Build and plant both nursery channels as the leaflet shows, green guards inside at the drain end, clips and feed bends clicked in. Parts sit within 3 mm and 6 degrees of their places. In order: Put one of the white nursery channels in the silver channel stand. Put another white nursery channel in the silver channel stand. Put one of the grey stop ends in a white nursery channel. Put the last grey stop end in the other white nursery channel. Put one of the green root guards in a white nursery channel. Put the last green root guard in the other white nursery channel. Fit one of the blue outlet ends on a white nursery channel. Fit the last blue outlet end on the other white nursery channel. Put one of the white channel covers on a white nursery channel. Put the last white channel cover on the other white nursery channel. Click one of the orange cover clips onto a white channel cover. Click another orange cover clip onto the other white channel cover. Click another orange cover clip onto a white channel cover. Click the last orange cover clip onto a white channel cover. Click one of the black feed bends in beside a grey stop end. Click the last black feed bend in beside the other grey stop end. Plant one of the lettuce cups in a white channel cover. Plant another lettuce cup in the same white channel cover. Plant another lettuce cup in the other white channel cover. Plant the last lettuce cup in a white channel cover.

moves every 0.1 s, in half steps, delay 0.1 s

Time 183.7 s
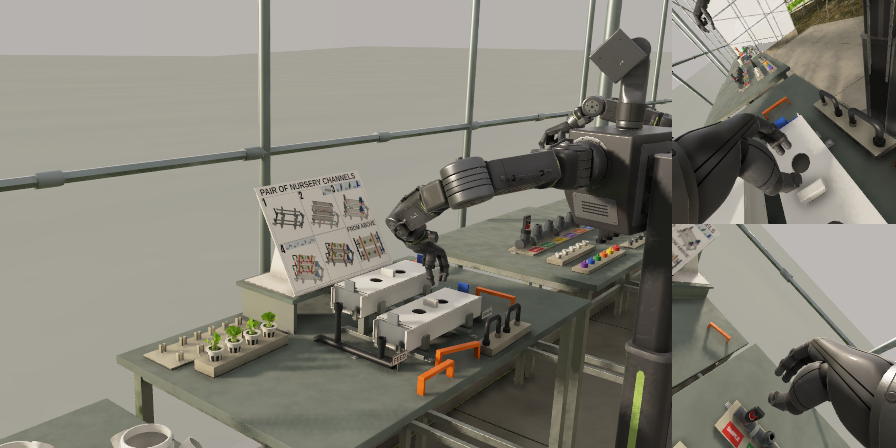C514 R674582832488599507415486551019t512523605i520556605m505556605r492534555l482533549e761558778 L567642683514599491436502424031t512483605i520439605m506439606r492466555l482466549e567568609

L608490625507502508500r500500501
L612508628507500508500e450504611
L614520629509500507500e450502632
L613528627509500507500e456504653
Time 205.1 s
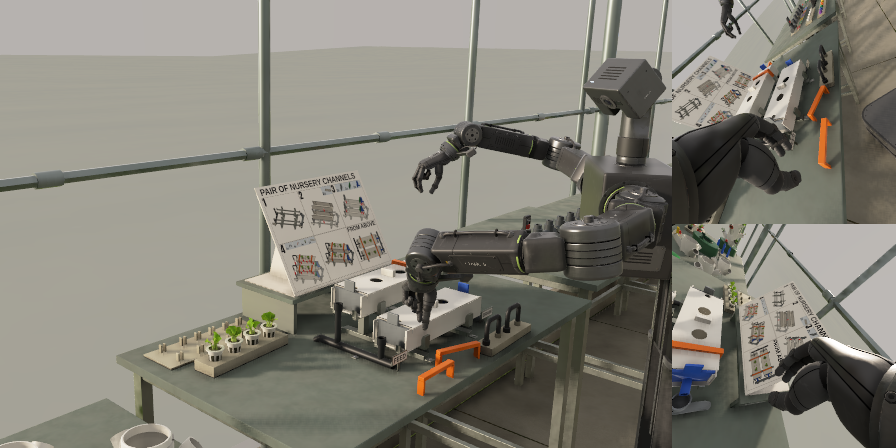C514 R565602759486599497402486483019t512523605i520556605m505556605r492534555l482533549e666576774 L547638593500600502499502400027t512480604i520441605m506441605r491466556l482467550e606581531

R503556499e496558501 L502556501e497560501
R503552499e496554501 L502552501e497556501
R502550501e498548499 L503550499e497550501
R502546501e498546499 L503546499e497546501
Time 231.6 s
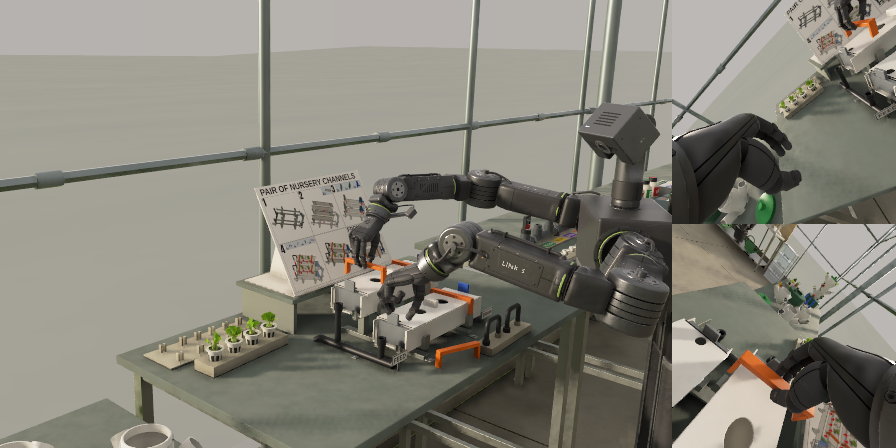C514 R520633679497600498434496425011t512527604i520551605m505551605r492535548l482535543e601594733 L532624572488599507586514450027t513480604i520441605m506441605r492466555l482467550e622599523

hold
hold
R503498505
hold
R503498505
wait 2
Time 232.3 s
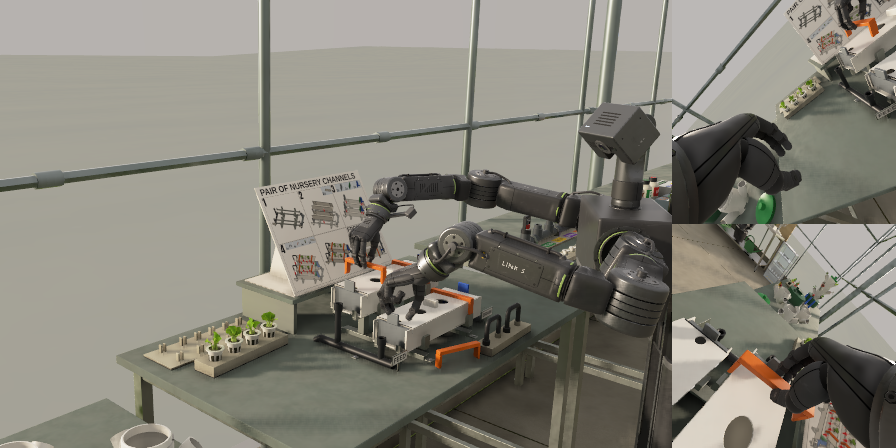C514 R519633680497600498434496425011t512527604i520551605m505551605r492535548l482535543e601594733 L532624572488599507586514450027t513480604i520441605m506441605r492466555l482467550e622599523

R503508503
R502516501500502500500
R502524501
R502528501
R502532501499502502500
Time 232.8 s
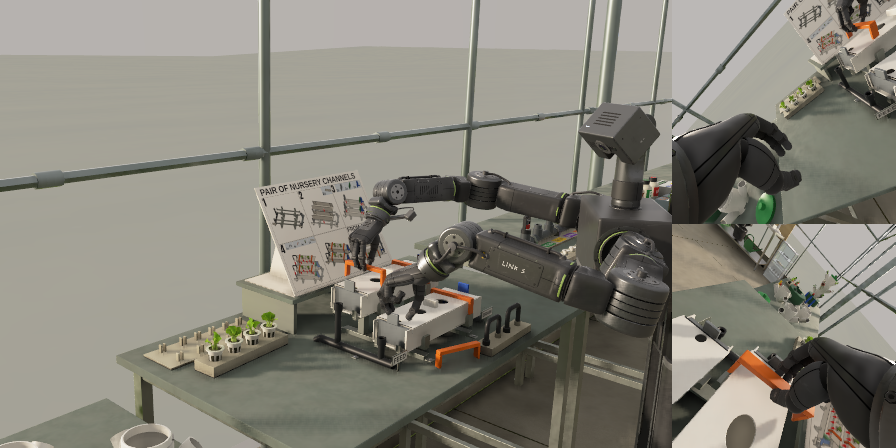C514 R519635680497600498434496425011t512527604i520551605m505551605r492535548l482535543e601595733 L532624572488599507586514450027t513480604i520441605m506441605r492466555l482467550e622599523

R503536503
R503534503
R504528501
R504518501
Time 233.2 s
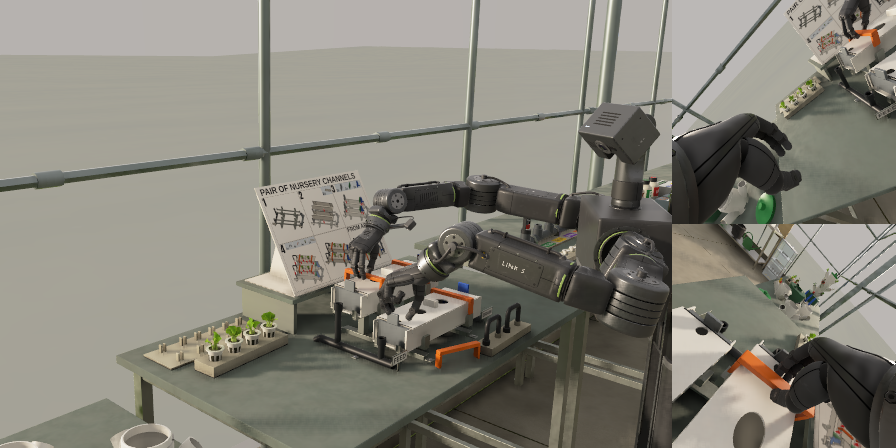C514 R519641680496600498433496426011t512527604i520551605m505551605r492535548l482535543e601598734 L532624572488599507586514450027t513480604i520441605m506441605r492466555l482467550e622599523

R502508501
Rt502515495m499492496r499501499
hold
hold
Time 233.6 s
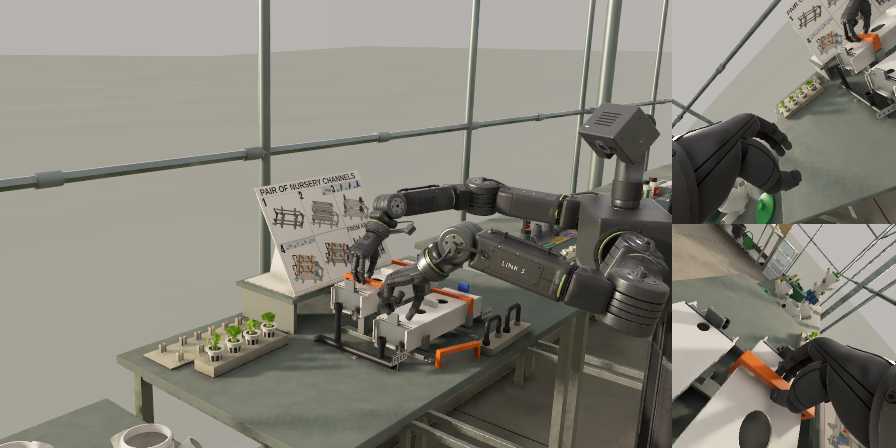C514 R519644680496600498433496426011t512527604i520551605m505551605r492536547l482535543e601599734 L532624572488599507586514450027t513480604i520441605m506441605r492466555l482467550e622599523

R504498501t501512496i499494498m500494497
Rt500504499i500498499m500498499
Rt500499500i500501500m500501500
Rt500499500i500501500m500501500
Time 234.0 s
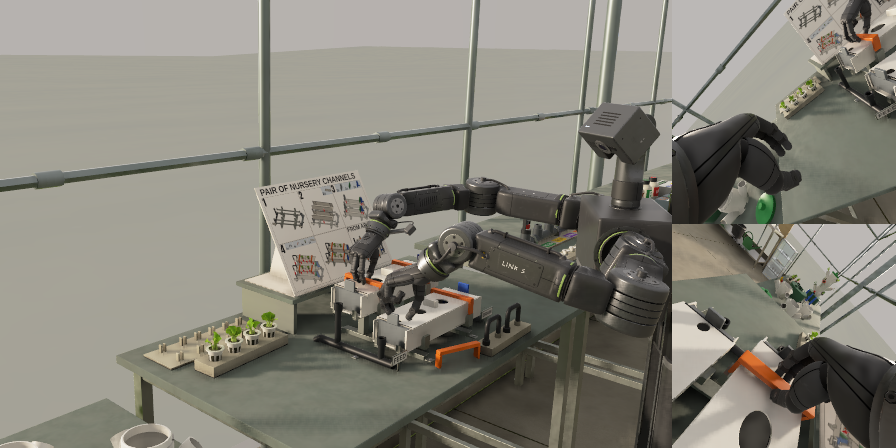C514 R519644680496600498433496426012t512526604i520551605m505552605r491536547l482535543e601599734 L532624572488599507586514450027t513480604i520441605m506441605r492466555l482467550e622599523

Rt500499500i500502500m500502500
R503496503t500498500i500503500m500502500
R501490503501498498500i500502500m500502500
R501484503502496494500r500500501l500500501
